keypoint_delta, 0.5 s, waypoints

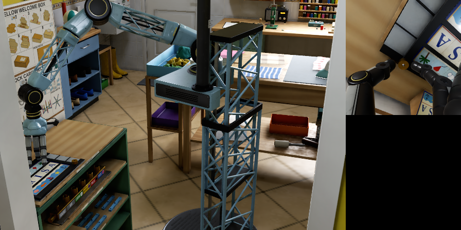R -607 925 1730, -1 100 1, 21 1 -98, 34, tips 0 -29 176, 30 124 158, 0 27 178, -30 124 157. Base. Camera 978, 0 40 92, 100 1 0

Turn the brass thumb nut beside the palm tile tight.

R495507513508504468505493482t500505500i500501499m500495500r500500500 B500500500
